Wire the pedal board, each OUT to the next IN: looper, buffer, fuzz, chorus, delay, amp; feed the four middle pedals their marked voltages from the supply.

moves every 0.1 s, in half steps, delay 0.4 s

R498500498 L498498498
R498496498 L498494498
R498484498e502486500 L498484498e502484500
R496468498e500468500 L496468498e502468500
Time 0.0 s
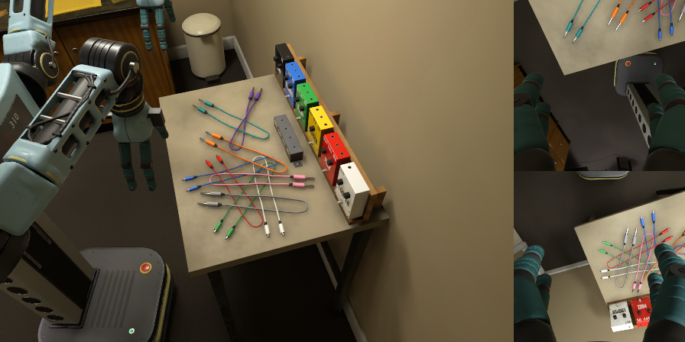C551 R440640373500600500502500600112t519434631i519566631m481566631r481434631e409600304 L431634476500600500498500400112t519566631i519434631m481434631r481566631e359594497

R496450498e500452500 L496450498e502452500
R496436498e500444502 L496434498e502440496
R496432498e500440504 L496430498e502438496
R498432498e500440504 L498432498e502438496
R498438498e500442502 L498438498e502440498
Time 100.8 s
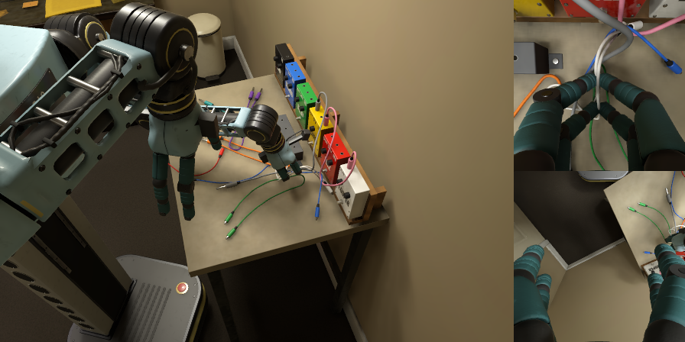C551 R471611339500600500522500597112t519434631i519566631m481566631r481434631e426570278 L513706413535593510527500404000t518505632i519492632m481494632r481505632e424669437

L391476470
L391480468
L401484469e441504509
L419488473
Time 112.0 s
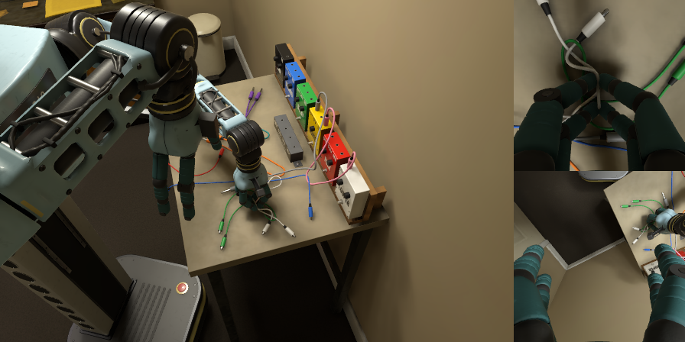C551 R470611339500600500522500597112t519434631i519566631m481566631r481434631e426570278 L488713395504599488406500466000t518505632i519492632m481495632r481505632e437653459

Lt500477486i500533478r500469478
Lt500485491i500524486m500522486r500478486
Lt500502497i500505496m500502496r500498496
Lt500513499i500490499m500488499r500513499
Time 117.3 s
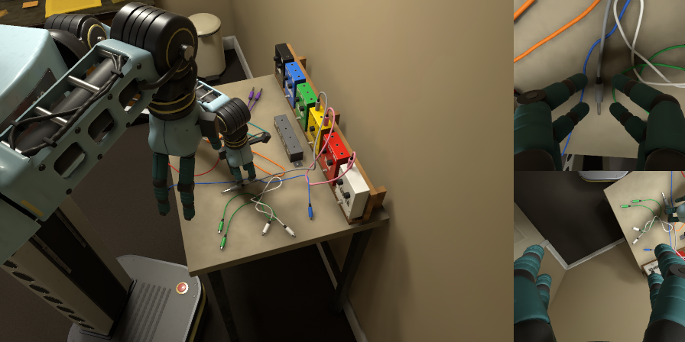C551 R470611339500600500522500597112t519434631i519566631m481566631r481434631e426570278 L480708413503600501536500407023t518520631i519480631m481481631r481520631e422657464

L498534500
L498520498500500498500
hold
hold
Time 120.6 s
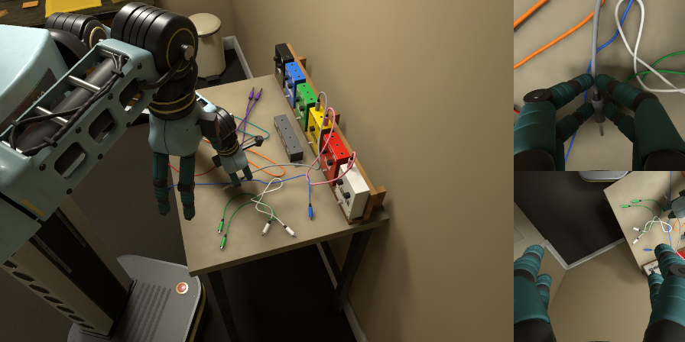C551 R470611339500600500522500597112t519434631i519566631m481566631r481434631e427570278 L480708413525596508533500406000t518503631i519487630m481487630r481511630e414659465

L526428499518512450500e459512485
L532430500518512450500e469506492
L538432498516512447500e482498502
L544434499516514447500
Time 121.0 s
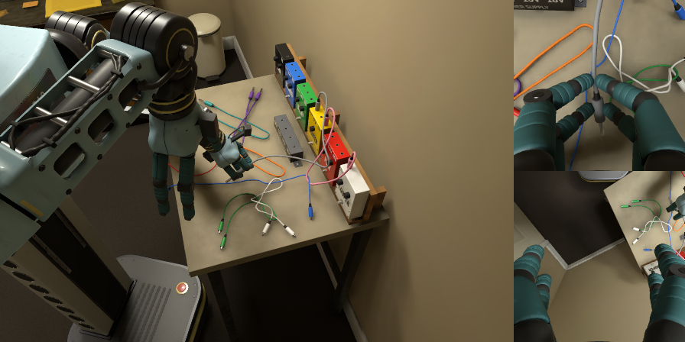C551 R471611339500600500522500597112t519434631i519566631m481566631r481434631e427570278 L483696413550586514527500404000t518503631i519487630m481487631r481511630e406662462

L552436500516514449500
L561440499514516449500e503492510
L572444500514518449500e500498502
L580448501512518449500e497508490
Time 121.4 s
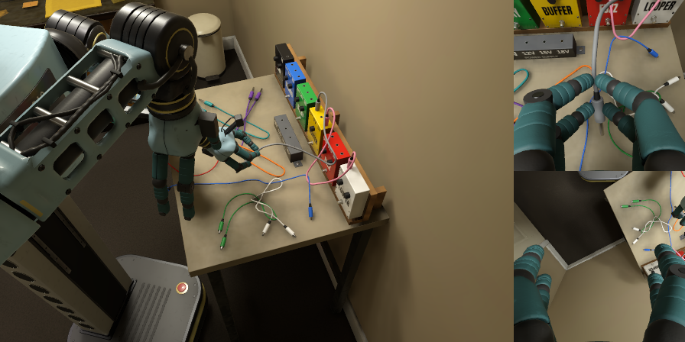C551 R470611339500600500522500597112t519434631i519566631m481566631r481434631e427570278 L489685413572567517521503402000t518503631i519487630m481487631r481511630e402662462

L594452503512518449500e502514478
L608458502512520451500e510522465
L625466502509522453500e523528452
L637474501509524455500e534536431
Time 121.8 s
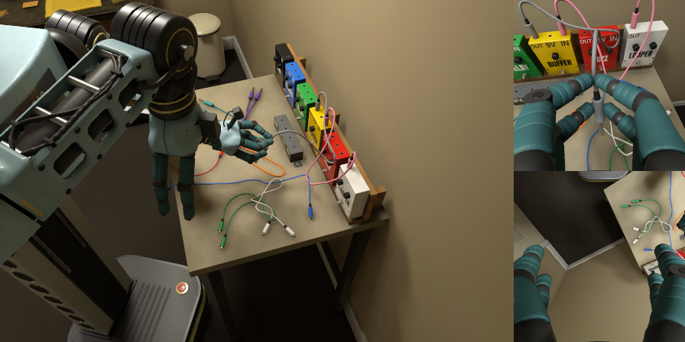C551 R471611339500600500522500597112t519434631i519566631m481566631r481434631e427570278 L500675413589544515513506401000t518503631i519487630m481487630r481511630e403662463

L641488502508524461500e542542410
L637500501506522466500e548542391
L615510499505518474500e547534387
L587516496502516480500e542524394
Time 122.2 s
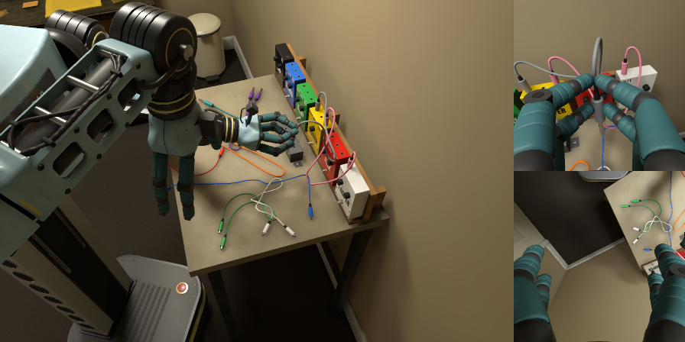C551 R470611339500600500522500597112t519434631i519566631m481566631r481434631e427570278 L518668413598518506505509401000t518503631i519487630m481487631r481511630e406666456

L553514494e529514425
Le517506456
hold
L502500500
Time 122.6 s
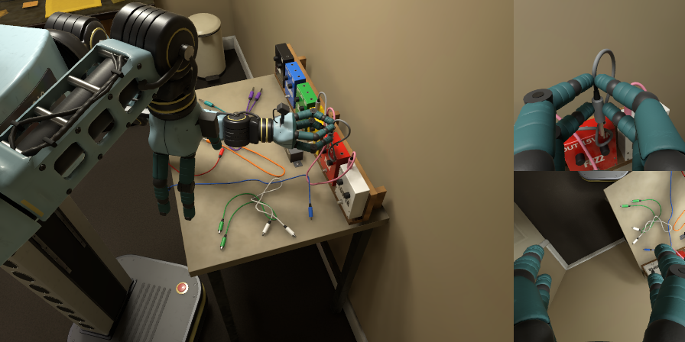C551 R471611339500600500522500597112t519434631i519566631m481566631r481434631e426570278 L539667413600500496496513401000t518503631i519487630m481487631r481511630e413671440

hold
hold
hold
hold
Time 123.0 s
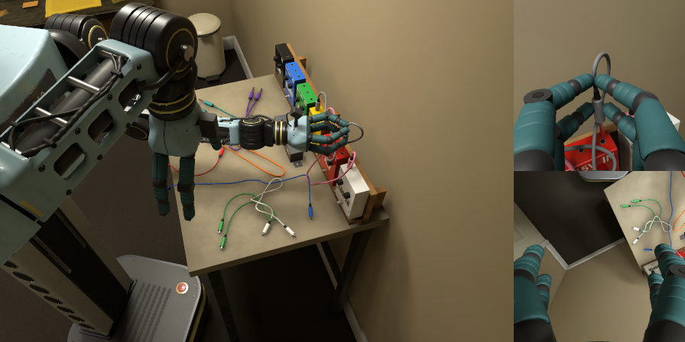C551 R470611339500600500522500597112t519434631i519566631m481566631r481434631e426570278 L544669412600497492493513401000t518503631i519487630m481487631r481511630e415672434

L498506502500500502500t500484491i500525487m500525487r500475487
L498514502498500504500t500478486i500533480m500533480r500468479
L498518502t500478485i500534478m500534478r500467478
L498520502t500481488i500530483m500529483r500471483
L498522500t500484491i500524488m500524488r500476487
L498526500t500488494i500518492m500518492r500482492
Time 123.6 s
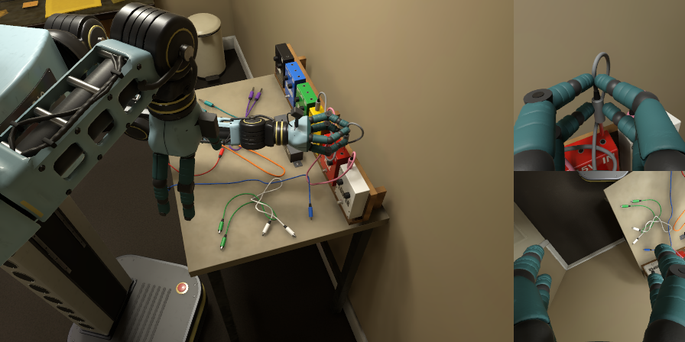C551 R470611339500600500522500597112t519434631i519566631m481566631r481434631e426570278 L544670413600497492493513401000t518502631i519487630m481487630r481511630e415672434

L500528500t500492496i500512495m500512495r500488495
L500528498t500495498i500507497m500507497r500493497
L502532498i500508497r500492497
L502536500t500494497i500510496m500510496r500491496
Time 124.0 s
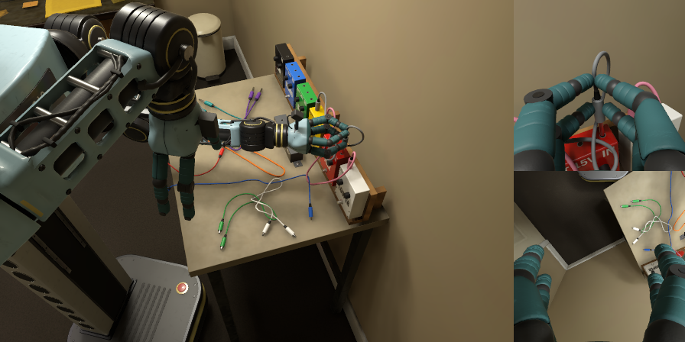C551 R470611339500600500522500597112t519434631i519566631m481566631r481434631e426570278 L544673413600498492492512401000t518502631i519487630m481488631r481511630e414673431

L502532500t500493497i500511496m500511496r500489496
L502530500t500492496i500512495m500513495r500488495
L504528500t500492496i500513495m500514494r500487494
L504524500t500493496i500513495m500516494r500486494
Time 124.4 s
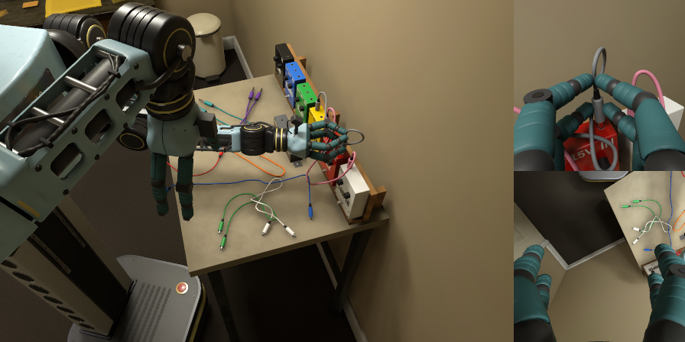C551 R470610338500600500522500597112t519434631i519566631m481566631r481434631e427570278 L544677413600498492492512401000t518503631i519486631m481486631r481511631e414673424

Lt500492496i500514494m500517493r500485493
Li500515493m500518492r500484492
Lt499497498i500509496m500512495r500491496
Lt499499499i500506498m500509497r500494498
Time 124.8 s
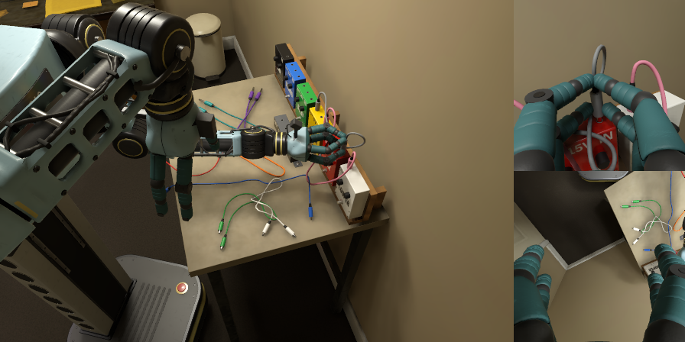C551 R470610338500600500522500597112t519434631i519566631m481566631r481434631e427570278 L544679413600497492492512401000t519500630i519488630m481486631r481510630e414673419

hold
L506516501500500504500i500505498
Lt500499500
hold
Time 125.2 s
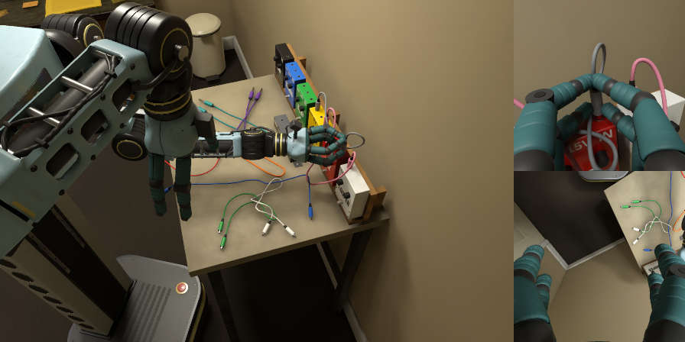C551 R469610338500600500522500597112t519434631i519566631m481566631r481434631e427570278 L544680413600497492493512401000t519499629i519489630m481486631r481510630e414673418

hold
L506516501
L504520500
L504522500
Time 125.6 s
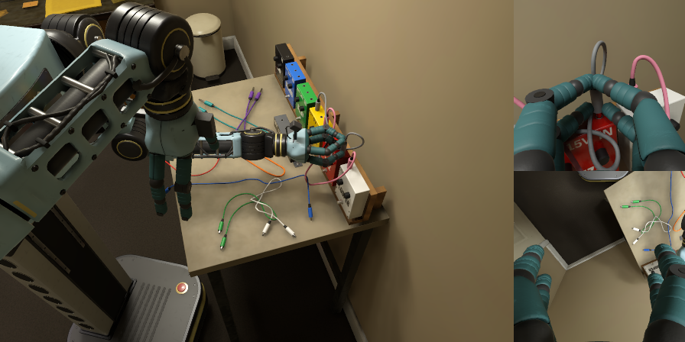C551 R470610338500600500522500597112t519434631i519566631m481566631r481434631e427570278 L544680413600498492493512401000t519499628i519489630m481486631r481510630e414673418

L506524499
hold
hold
hold
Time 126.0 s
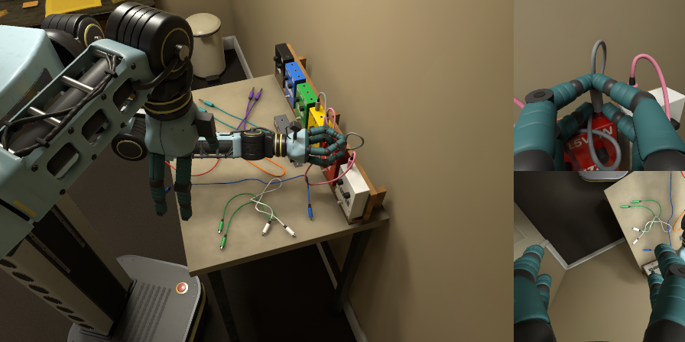C551 R470610338500600500522500597112t519434631i519566631m481566631r481434631e427570278 L544681413600498492492512401000t519499629i519489629m481486631r481510630e414673417

hold
hold
hold
hold
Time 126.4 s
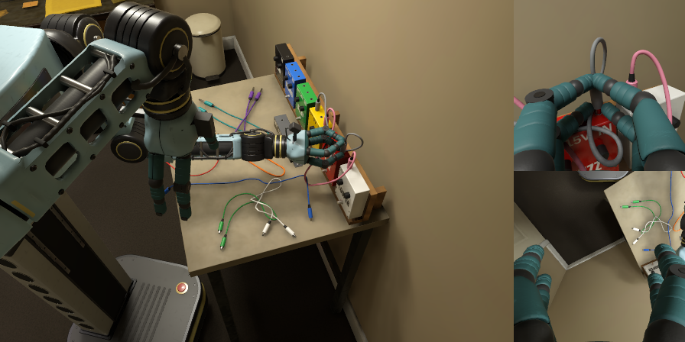C551 R469610338500600500522500597112t519434631i519566631m481566631r481434631e427570278 L544682413600497492493513401000t520499629i519490629m481486631r481510630e414673416

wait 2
L502496502
L496474502
L494460499
L492450497
L490446497
L490450497
L492466497m500505498
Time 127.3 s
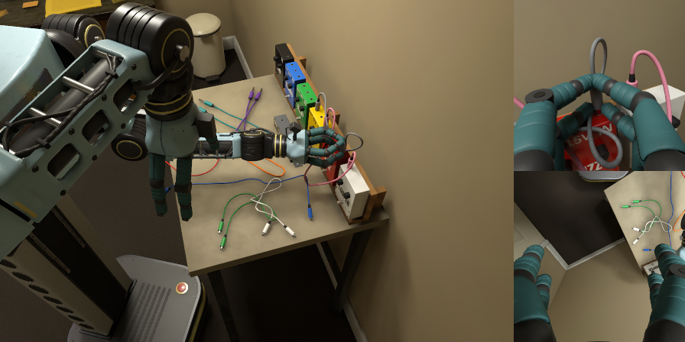C551 R471611338500600500522500597112t519434631i519566631m481566631r481434631e427570278 L544681413600499492493513401000t519499629i519490629m481487631r481510631e413674423

L496482498m500503499
Li500507498m500504499r500496498
Lt500496498i500509497m500505498r500495498
Lt500495498i500508497
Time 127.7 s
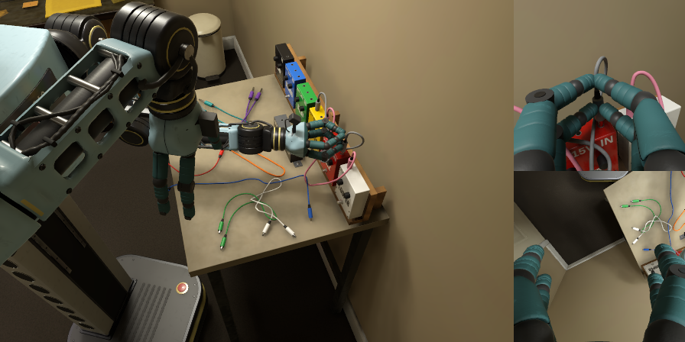C551 R470610339500600500522500597112t519434631i519566631m481566631r481434631e426570278 L543673413600499493493512401000t519500630i519489630m481492629r481506629e413673433

Lt500498499i500502499m500499500r500501500
Lt500500499i500502499
hold
Lt500501500i500502500m500499501
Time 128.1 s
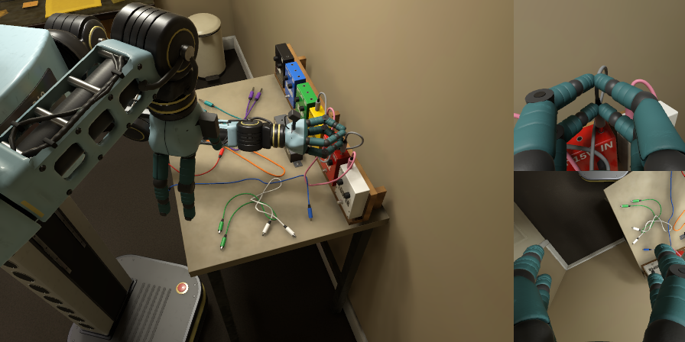C551 R471611339500600500522500597112t519434631i519566631m481566631r481434631e426570278 L543672413600499492492512401000t519501630i519489630m481493629r481506629e413673434

Lt500507501i500499500m500496501r500504501
Lt500512501i500495501m500492502r500509502
Lt500513501i500494501m500492502r500510502
Lm500494501
hold
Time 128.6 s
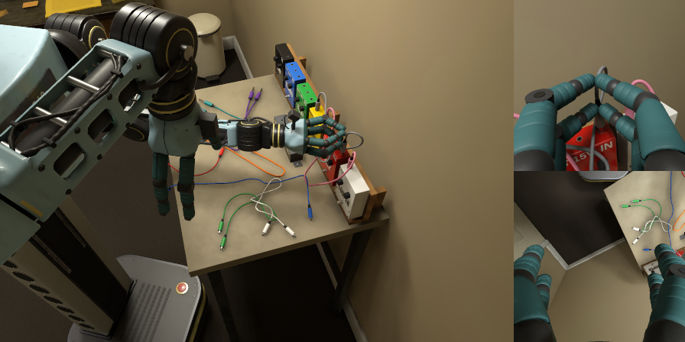C551 R471611339500600500522500597112t519434631i519566631m481566631r481434631e426570278 L543672412600499492492512401000t519503630i519489630m481491629r481507629e413673434

hold
hold
hold
hold
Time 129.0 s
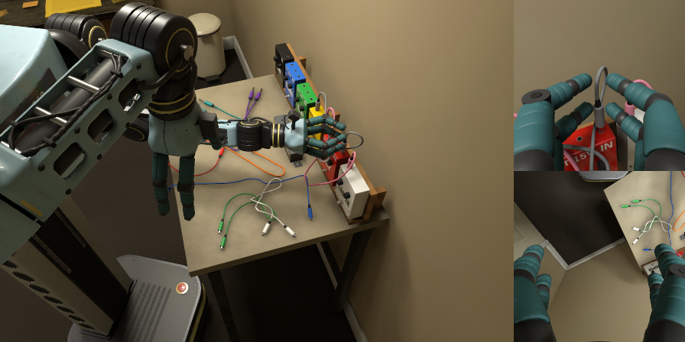C551 R470611339500600500522500597112t519434631i519566631m481566631r481434631e426570278 L542672412600499492492512401016t519516631i519484631m481484631r481516631e413673434

L498502500
L498512500
L504514500
L514512502
L518504502
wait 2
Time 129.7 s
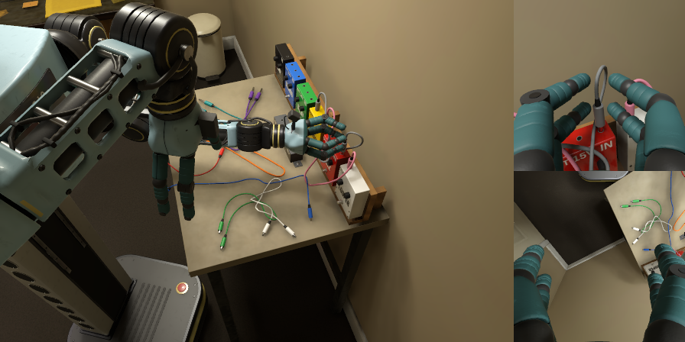C551 R471611339500600500522500597112t519434631i519566631m481566631r481434631e426570278 L543673412600499492492512401018t519517631i519483631m481483631r481517631e413673432

hold
hold
Lt500494500i500505500m500505500r500495500
hold
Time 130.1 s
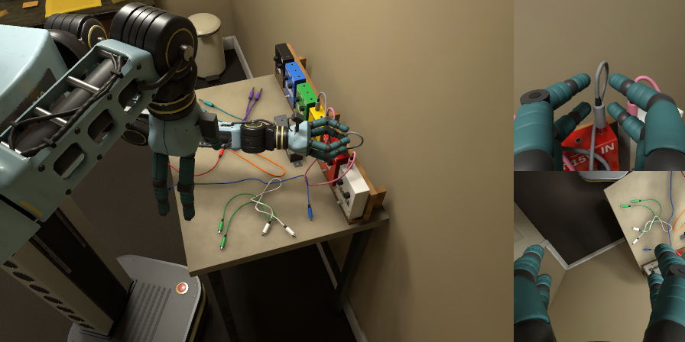C551 R471611339500600500522500597112t519434631i519566631m481566631r481434631e426570278 L545674413600499492492512401018t519517631i519483631m481483631r481517631e415673430

Lt500494500i500505500m500505500r500495500
Lt500494500i500505500m500505500r500498500
Lt500494500i500505500m500500499r500500499
Lt500494500i500505500r500500499
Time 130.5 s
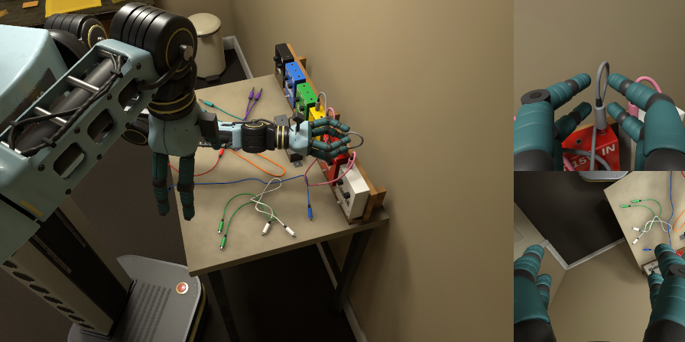C551 R470611339500600500522500597112t519434631i519566631m481566631r481434631e426570278 L545674413600499492492512401011t519513631i519486631m481486631r481515631e415673431

Lt500494500i500506500
Lt500493499i500507499
Lt500491496i500512495m500509497r500491497
Lt500478487i500530482m500527486r500473486
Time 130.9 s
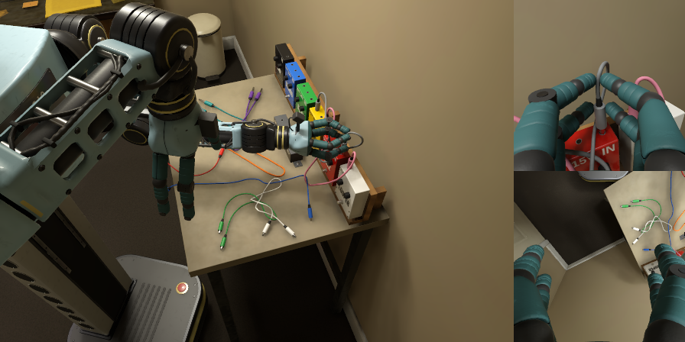C551 R470611339500600500522500597112t519434631i519566631m481566631r481434631e426570278 L545674413600499492492512401002t519508632i519489632m481486631r481515631e415673431

Lt500469477i500543466m500540472r500460472
Lt499465474i500546460m500542467r500457466
hold
hold
